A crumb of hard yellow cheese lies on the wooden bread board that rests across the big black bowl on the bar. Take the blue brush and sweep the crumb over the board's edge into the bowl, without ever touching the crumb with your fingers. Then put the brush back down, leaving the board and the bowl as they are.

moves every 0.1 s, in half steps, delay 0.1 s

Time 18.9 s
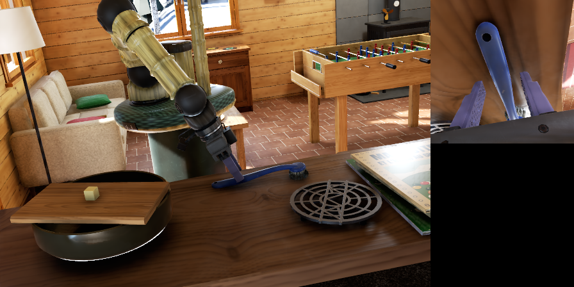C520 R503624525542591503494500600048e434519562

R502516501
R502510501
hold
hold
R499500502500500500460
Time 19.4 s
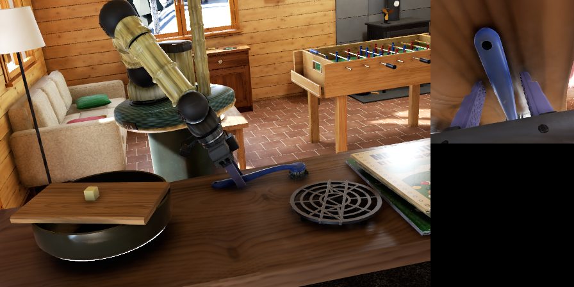C520 R503627525542591503494500600048e434520561

R499500502500500500460
R500500500500500500460
hold
hold
hold
R500478500
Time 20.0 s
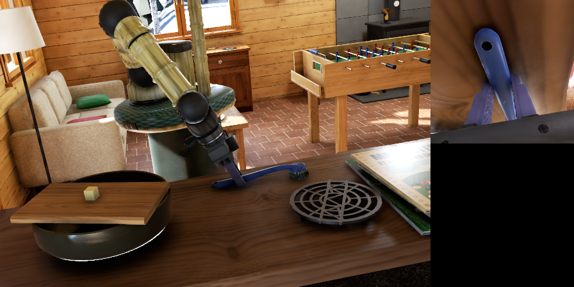C520 R503627525542591503494500600024e434520561

R496456499500502500500
R487428495500510500500
R479410494500518500500
R463408484500526500500
R448420474500534500500
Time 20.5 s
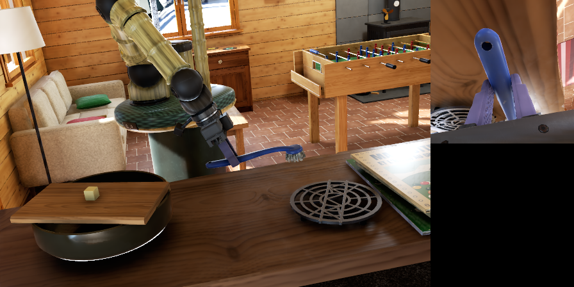C520 R499608523542591497507500600024e431507570

R436436467500538500500
R435448469500538500500
R439460470500538500500
R439468470502538501500
R438476472502538501500
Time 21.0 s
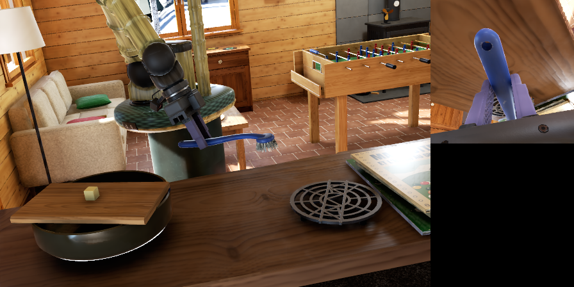C520 R481595514538591483542500591024e426497580

R440480473499536502500
R440482473499536502500
R438486472500538500500
R436486471500538500500
R435488473502538501500
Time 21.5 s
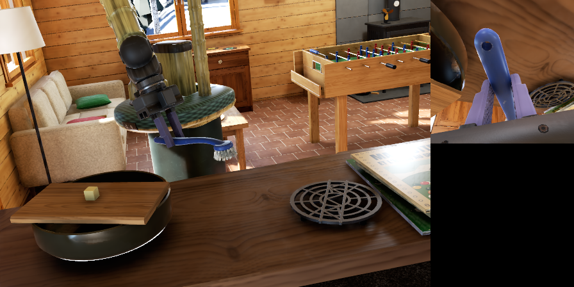C520 R464591507529591472571500571024e425493585

R435486473501538503500
R436486471499538502500
R432486470500538500500
R428488470500538500500
R424492469500538500500
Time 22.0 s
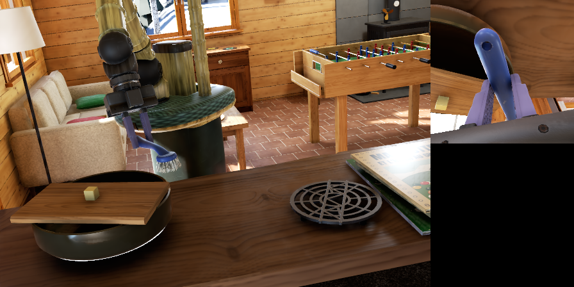C520 R445587499516592464591500541024e427492587

R420496468502536501500e507510488
R415502465502536501500e501516481
R415506465499532502500e493518478
R427508472499524502500
R450508481500516500500
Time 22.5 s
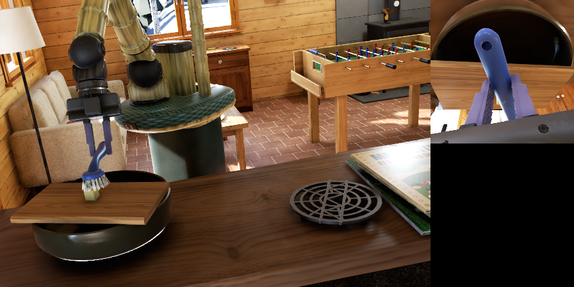C520 R424588490504593462599500511024e426496582

R474504490
hold
hold
hold
hold
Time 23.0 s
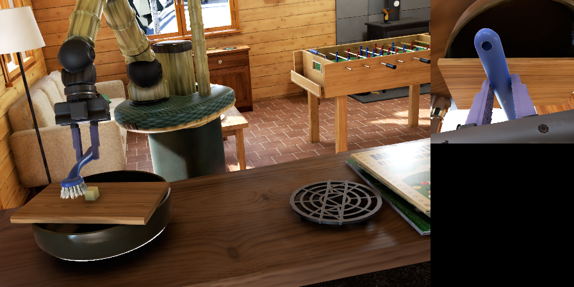C520 R420589489503593462600500508024e425497580

R503518503499500502500
R505534510499500504500
R507534526500500504500
R510526540
R512514552
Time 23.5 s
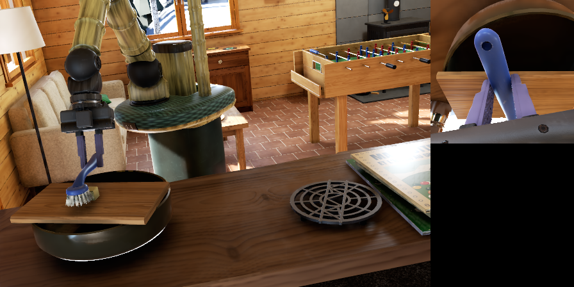C520 R421596494501593463600502508024e426497581

R512502558
R513498563
R513498561
R511500560
R511500560
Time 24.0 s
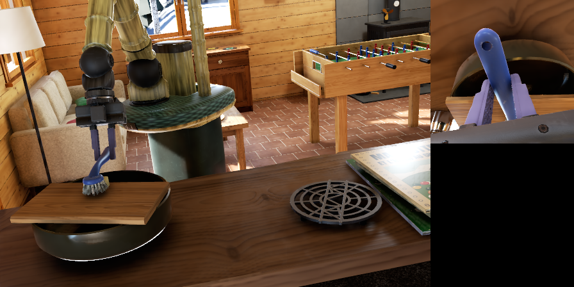C520 R425596508501593462600502508024e428491589

R511498560
R510494557
R509480550
R508464541
R505456527
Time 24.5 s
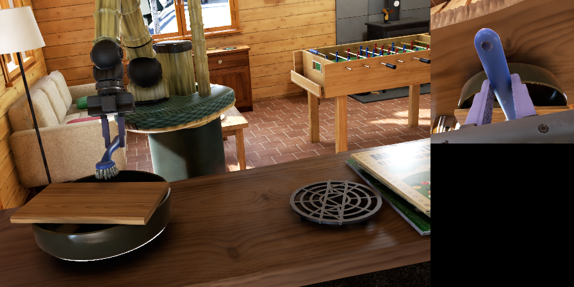C520 R428592524501593462600502508024e430483602

R503460516
R502476505
hold
hold
hold
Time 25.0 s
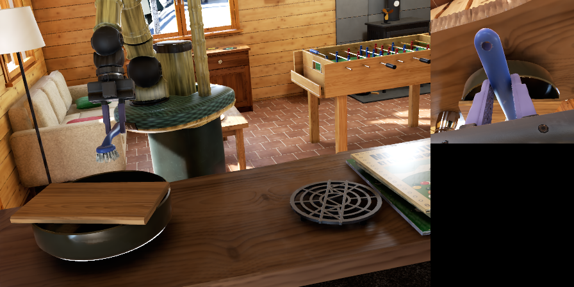C520 R428587526501593463600502508024e430480607

hold
R503496503
R513494501498496499500
R525494497498492499500
R547492494500484500500
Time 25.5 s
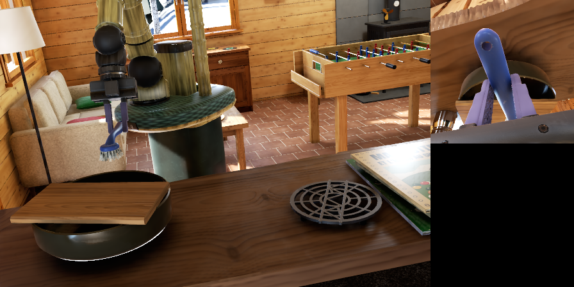C520 R431586526502593462599502511024e431480608

R572490497500474500500
R584494498498466499500
R582498497498462499500
R574502496499462497500
R571506499499462497500
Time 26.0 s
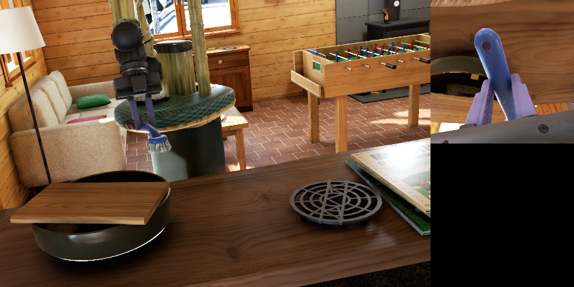C520 R452585525514592465591502541024e432481605

R568508500499464497500
R566510500498464499500
R561512497498462499500
R560514499499462497500
R560514499499462497500
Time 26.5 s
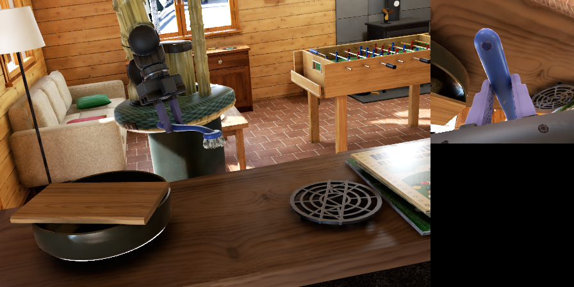C520 R469589524527592471571501570024e431485598

R558514500499462497500
R558516500499464497500
R558518500499464497500
R558522500499462497500
R557528502501462498500
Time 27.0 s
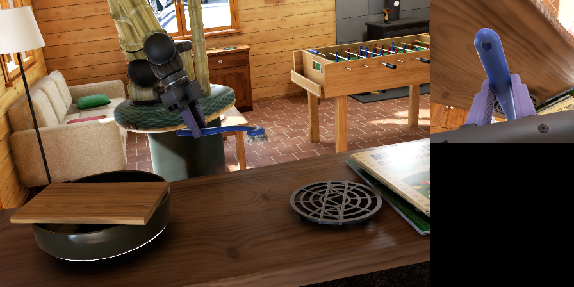C520 R485594524537591482542501591024e429492587

R555536502501464498500
R554542503499464497500
R549552501499462497500e514550446
R544566502501462498500
R537576503501466498500
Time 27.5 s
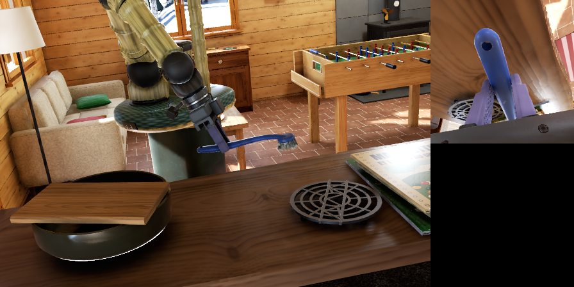C520 R499607524542591497508500600024e432505572

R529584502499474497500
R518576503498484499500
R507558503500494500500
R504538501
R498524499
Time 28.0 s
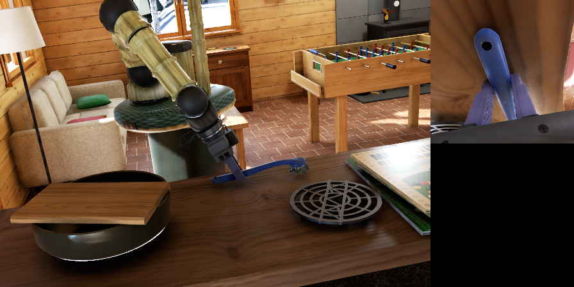C520 R504625525543590502494500600024e435519562

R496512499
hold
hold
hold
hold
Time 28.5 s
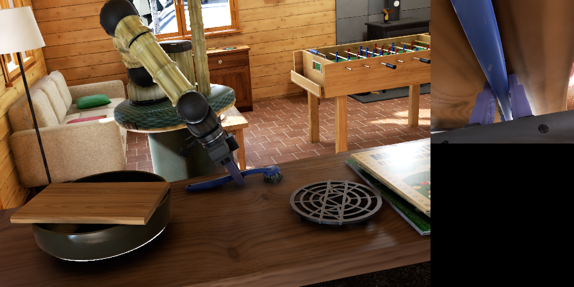C520 R503627525543590502495500600016e435520561

hold
R503500503500500500532
R503500503
hold
hold
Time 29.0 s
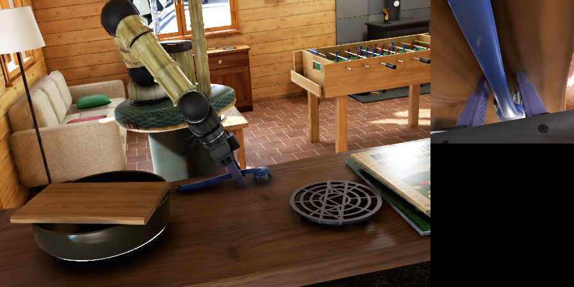C520 R504627525543590502494500600048e435520561

R496500499
hold
R497492501
R496478500
R492456503
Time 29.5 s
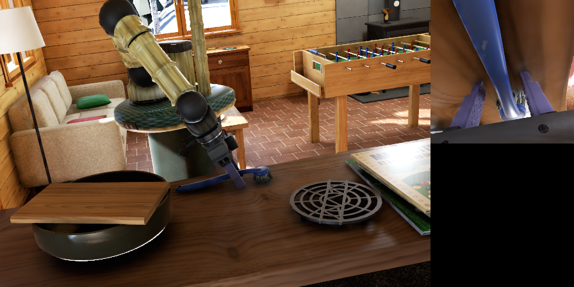C520 R502625525543590502495500600048e434519562

R486436508
R481424516500500500528
R475420527
R474422535500500500540
R475430542500498500529
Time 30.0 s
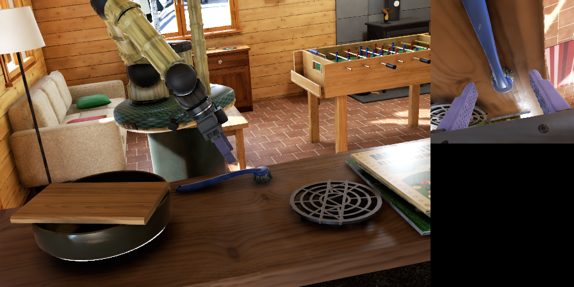C520 R496605530543590502495500600089e427504573

R480444542502498501521
R484462530
R490478515
R498490506
R499498502500500500500
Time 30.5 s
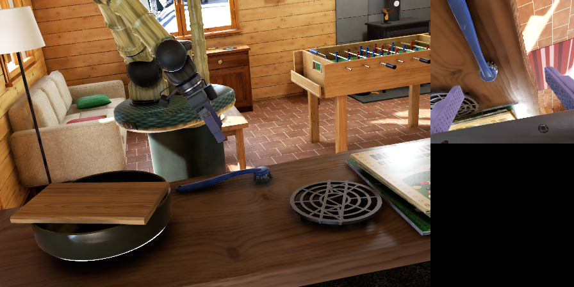C520 R493596537543590503494500600110e424497581

hold
R500500500
R493504495
R482510487
R461522472500500500493
R444536462
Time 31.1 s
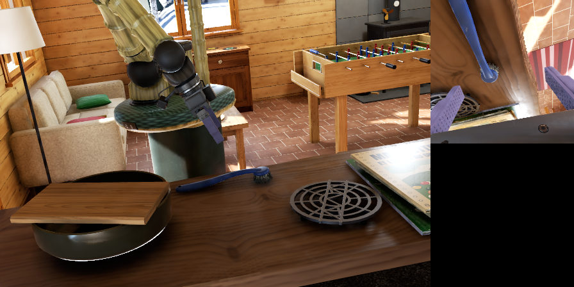C520 R490598534543590503494500600110e421499579

R443548459500500500460
R447556460500502500460
R460556465500502500465
R474548477
R491532490
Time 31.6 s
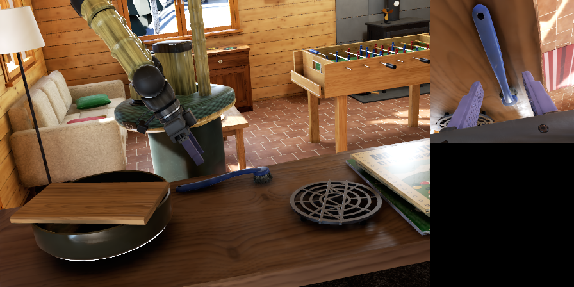C520 R478610525543590503495500600047e414508572

hold
hold
hold
hold
R502500501
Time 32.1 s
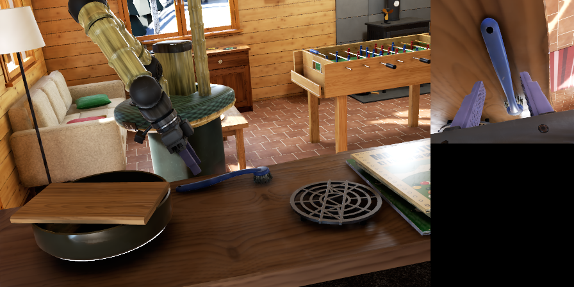C520 R476614524543590502495500600048e414511570

R504500501
hold
hold
hold
R500498504
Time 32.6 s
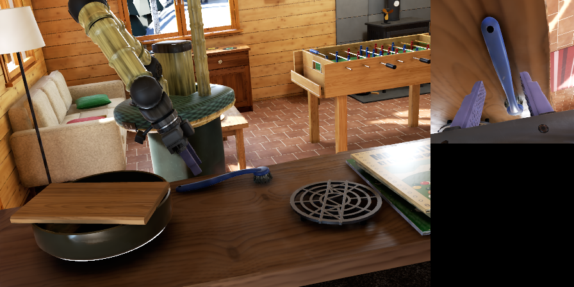C520 R477614523543590503495500600048e414511570

hold
R502502501
R506512500
R510526502
R512538502
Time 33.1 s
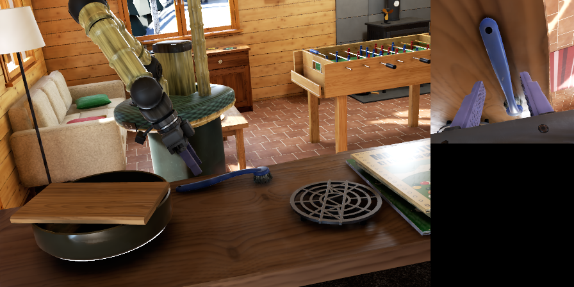C520 R478616524543590503495500600048e415512568

R512544502498498499500
R510538502
R506526502500500500500
R502516501
R502510501
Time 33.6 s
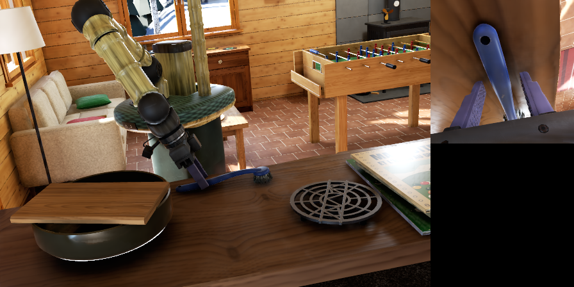C520 R480625525543590503494500600048e416518564

R500506500
R503502503
R501498503
R498498499500502500460
R497500497500502500460
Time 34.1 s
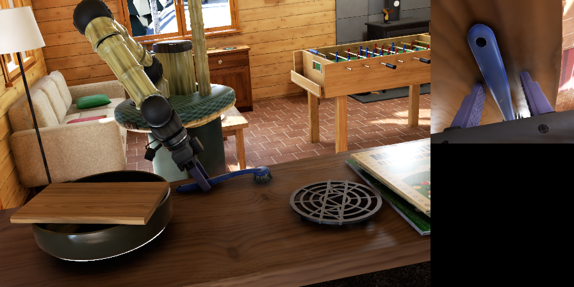C520 R481627525543590502494500600046e417518564

R498500499500500500464
hold
hold
hold
hold
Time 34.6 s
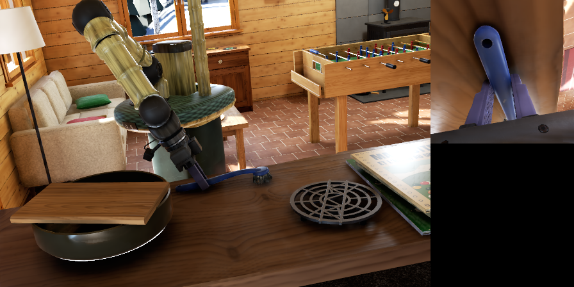C520 R480627524543590502494500600024e416518564

hold
hold
hold
R505498504
hold
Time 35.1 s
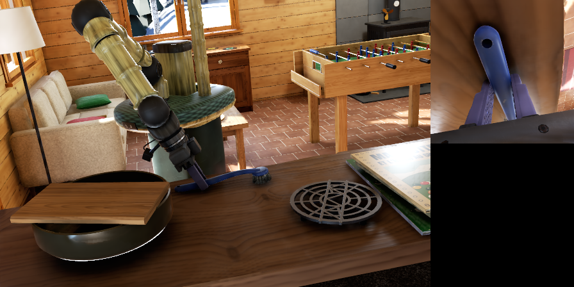C520 R480627525543590502495500600024e416518564

R504500501
hold
hold
R502482501
R508466501
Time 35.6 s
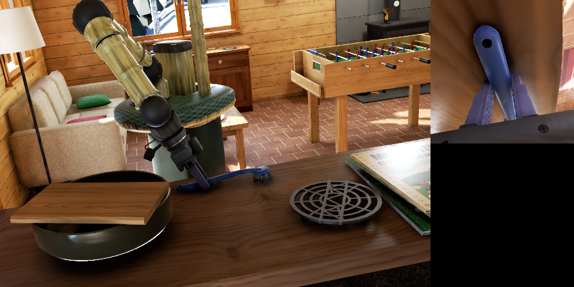C520 R481626525543590503494500600024e417517564

R527462502e525476514
R551468502
R566482501
R574492507
R569506505
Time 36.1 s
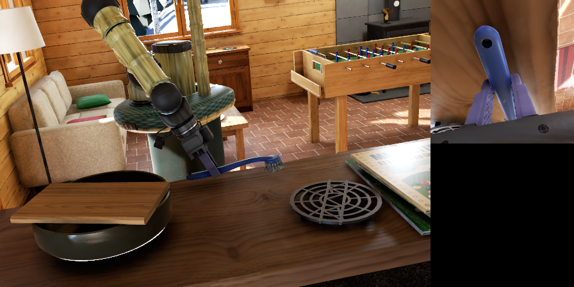C520 R493619525542591503494500600024e428514566

R558516500
R537524497
R520528499
R506524500
R499516502
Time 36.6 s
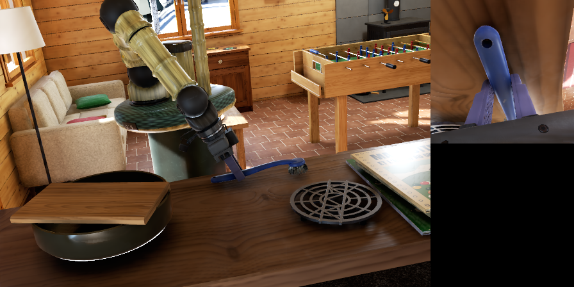C520 R504625525543590503494500600024e435519562

R499508502
hold
hold
hold
hold
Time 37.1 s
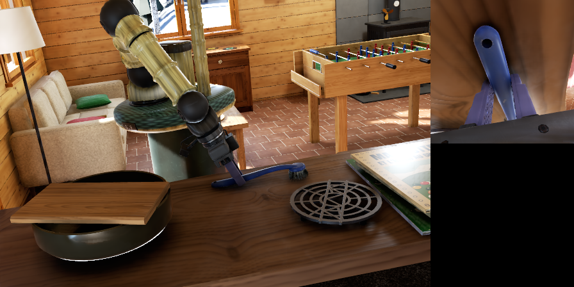C520 R503626525543590502495500600024e435519562

hold
R503500499
hold
R502498501
hold
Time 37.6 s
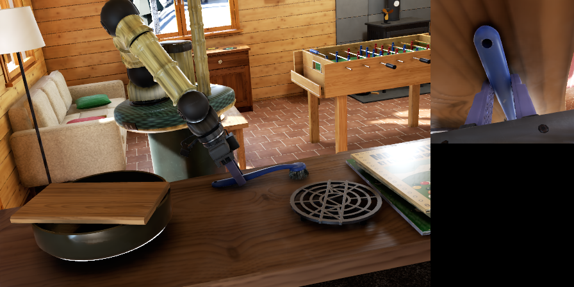C520 R504626525543590503494500600024e435520562

hold
R500500500500500500524
R498500499
hold
hold
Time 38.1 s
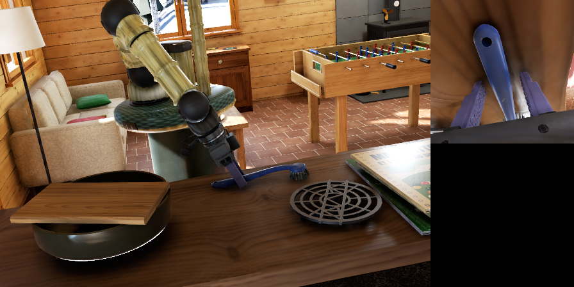C520 R504626525542590502494500600048e435520561

R499490502
R499476504
R492456503
R481438504
R474426512500500500528
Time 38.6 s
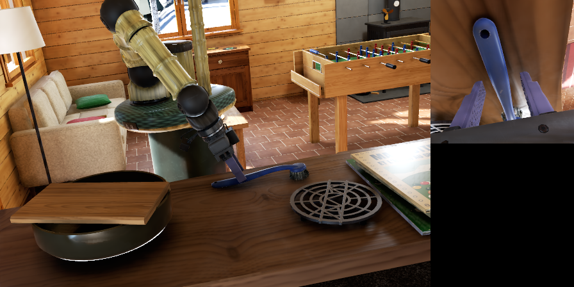C520 R503620526542591502494500600048e433514565

R473420526
R473422537500500500540
R474430541
R479446539501500498513
R484460530
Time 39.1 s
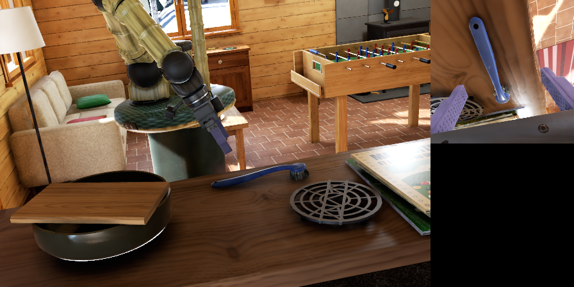C520 R495600534543590502495501600108e425499579

R491476518
hold
hold
hold
hold
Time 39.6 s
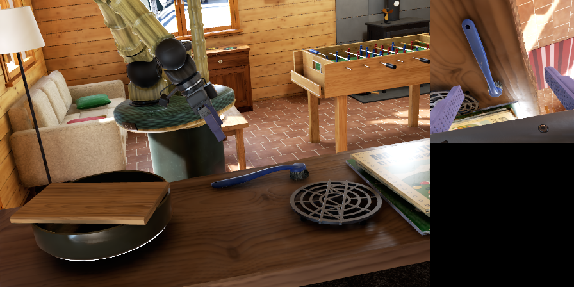C520 R493596536543590502495500600110e424497582

R501498503
R502500501
hold
hold
hold
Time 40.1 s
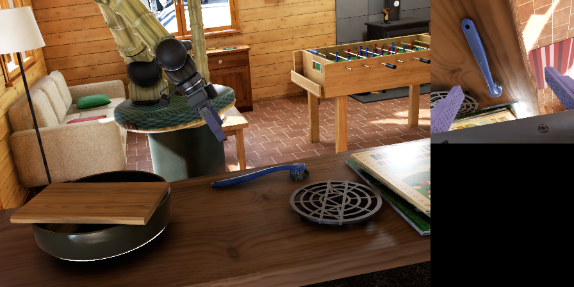C520 R494596537543590502494500600110e424497581

hold
hold
hold
R498498499
hold
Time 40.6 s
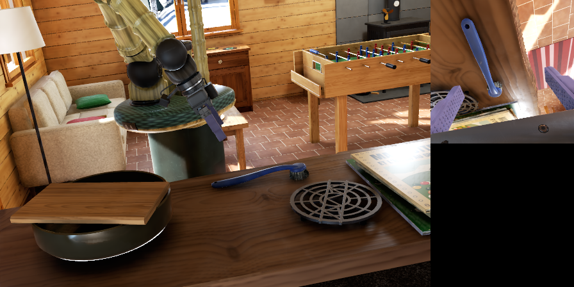C520 R494595537543590502494500600110e424497581

hold
hold
R501500503
R496500499
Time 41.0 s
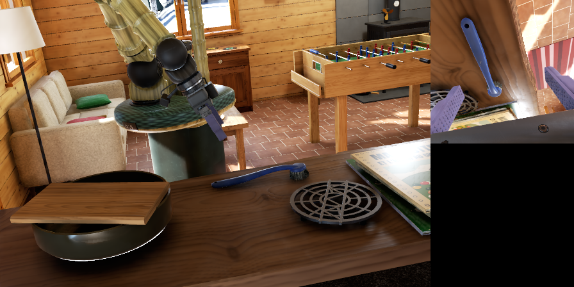C520 R494595537543590502494500600110e424496582

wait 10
R502500501
R502500501
R504500501
done
